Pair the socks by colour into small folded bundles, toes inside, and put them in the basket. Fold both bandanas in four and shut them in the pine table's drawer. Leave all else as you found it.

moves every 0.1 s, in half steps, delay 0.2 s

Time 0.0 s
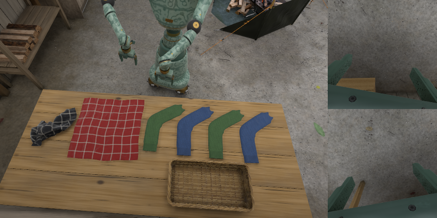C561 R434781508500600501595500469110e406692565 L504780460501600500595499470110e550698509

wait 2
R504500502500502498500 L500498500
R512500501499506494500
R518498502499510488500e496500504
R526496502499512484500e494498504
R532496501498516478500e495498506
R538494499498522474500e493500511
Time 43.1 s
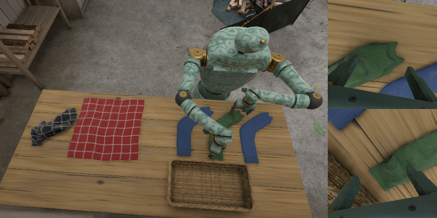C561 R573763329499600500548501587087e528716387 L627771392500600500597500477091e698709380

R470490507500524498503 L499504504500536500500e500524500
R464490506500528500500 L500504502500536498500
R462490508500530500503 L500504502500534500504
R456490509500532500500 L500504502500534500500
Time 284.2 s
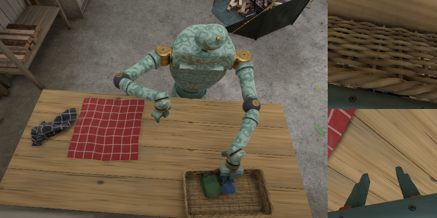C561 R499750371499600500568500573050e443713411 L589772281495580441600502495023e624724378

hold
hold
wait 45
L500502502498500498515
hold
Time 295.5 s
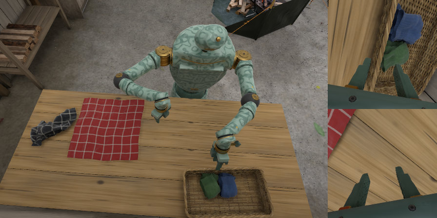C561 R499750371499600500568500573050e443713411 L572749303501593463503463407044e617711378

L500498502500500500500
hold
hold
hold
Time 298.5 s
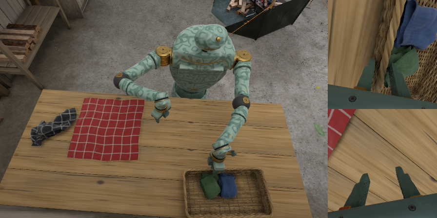C561 R499750371499600500568500573050e443713411 L572766296501593463502463407027e608718379

L500498500500500500497
hold
L502498500498500502494
hold
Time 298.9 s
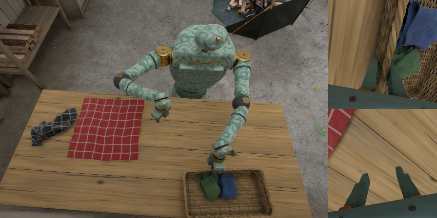C561 R499750371499600500568500573050e443713411 L572766296501593463502463407018e608718379

L502496502498500500495
hold
L500496500498502500495
hold
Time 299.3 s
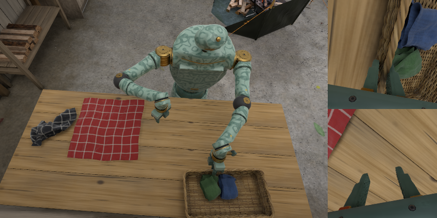C561 R499750371499600500568500573050e443713411 L572766297501593463503463407014e609718379

L498496498496500499504
hold
hold
hold
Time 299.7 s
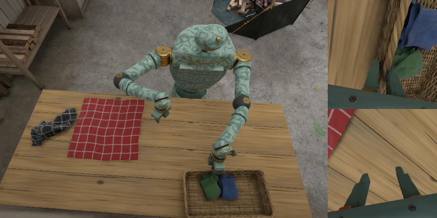C561 R499750371499600500568500573050e443713411 L572766297501593464503464407013e609718379

L500496500496500499504
hold
hold
hold
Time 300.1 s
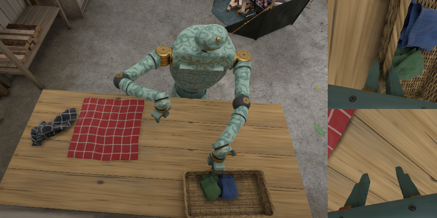C561 R499750371499600500568500573050e443713411 L572766297501593464503464407012e609718379

hold
L500494498
L501492496
L501492496496502499504
hold
L500494500496500499500
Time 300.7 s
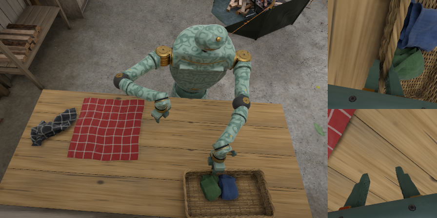C561 R499750371499600500568500573050e443713411 L572766296500593464503464407012e608718379

L500494500496500499504
hold
hold
L493494503496500499504
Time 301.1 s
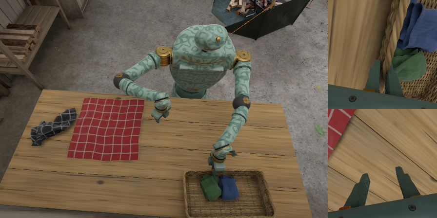C561 R499750371499600500568500573050e443713411 L572766296500593464502464407010e608718379

L486494508
L482492511496502499500
L482494511496504499504
L482494509
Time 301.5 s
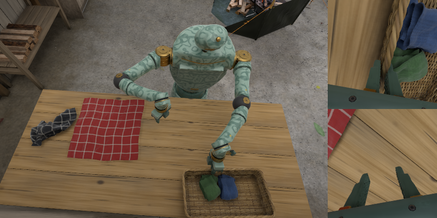C561 R499750371499600500568500573050e443713411 L570766298500593464502464407009e609718379

L484494509496502497500
L484492511
L482492511496502499504
L482492511496504499500
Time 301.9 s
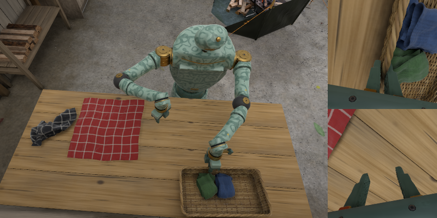C561 R499750371499600500568500573050e443713411 L566765300500593464501464407008e608718379

L484494511494504499500
L484494511
L484494509496502499500
L482494511496504497500
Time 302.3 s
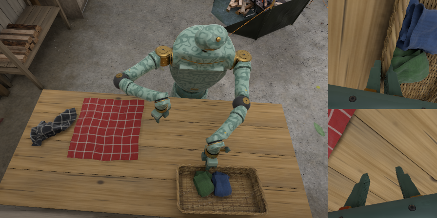C561 R499750371499600500568500573050e443713411 L563765302499593463499463407008e609719379

L482494511
L484494511
L484496511496502499500
L484496511e498494500
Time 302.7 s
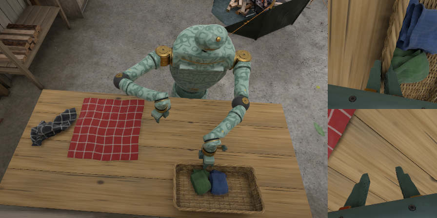C561 R499750371499600500568500573050e443713411 L559765304499593463497463407008e608719379

L482496511496502499500e496492499
L484492511494502499500
L484496511
L491494505496502499500
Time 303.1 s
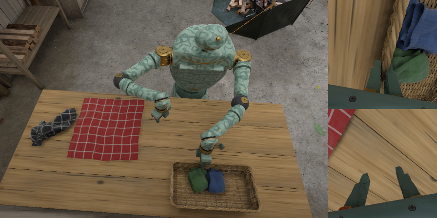C561 R499750371500600500568500573050e443713411 L555765307498593463496463407008e607718379

hold
hold
hold
hold
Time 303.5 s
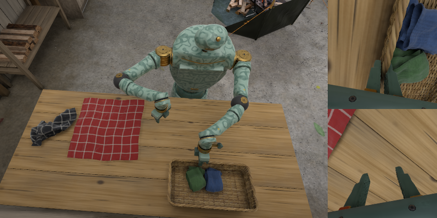C561 R499750371499600500568500573050e443713411 L554765308498593463495463407008e606718379

L500494502498500498490
L500496502500500498506
L500496502500500498500
L500496500500500500508
L502494500500500500500
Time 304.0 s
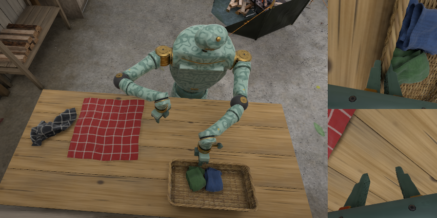C561 R499750371499600500568500573050e443713411 L554765308498593465495464407008e605718380

L500494502500498500507
L500496500
L500496500498500500507
hold
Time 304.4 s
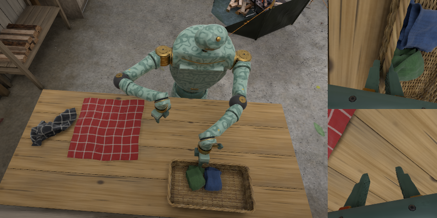C561 R499750371499600500568500573050e443713411 L554765308498594467495467406012e604718380

L500494500498500502508
L500496500
L500496502498498502509
hold
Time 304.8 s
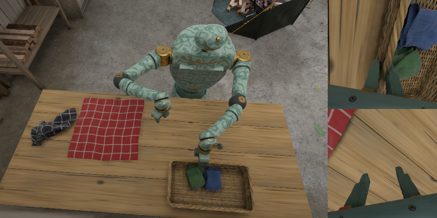C561 R499750371499600500568500573050e443713411 L554765308498594467495467406013e603718380

L500498500502500500510
L500500500
L500500502
hold
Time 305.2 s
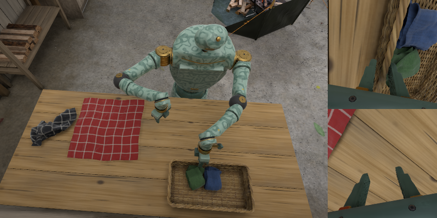C561 R499750371499600500568500573050e443713411 L554765308498594467495467406023e603718380

hold
L500498502500500500490
hold
hold
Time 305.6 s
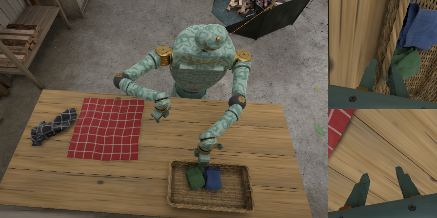C561 R499750371499600500568500573050e443713411 L554765308498595468495468406023e603718380

hold
hold
L500498502500500500504
hold
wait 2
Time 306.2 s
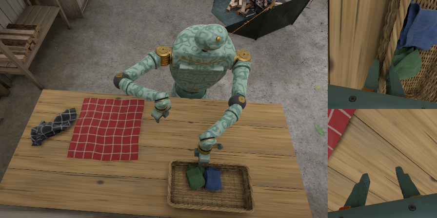C561 R499750371499600500568500573050e443713411 L554765308498595468495468405018e603718380

L502498500500500500503
hold
hold
hold
